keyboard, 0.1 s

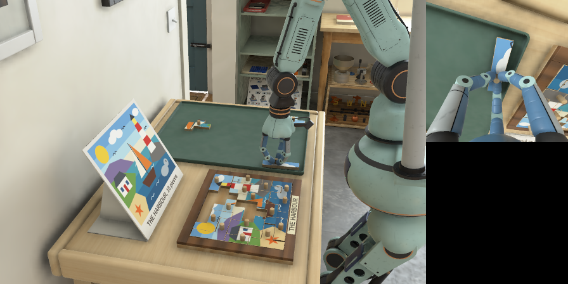R 187 699 1171, 1 100 0, -48 0 -88, 7, tips 0 -12 146, 9 5 146, -11 6 146. Base. Camera 729, 0 48 88, 100 1 0

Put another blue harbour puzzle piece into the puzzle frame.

> x7 thumb 0 1 0
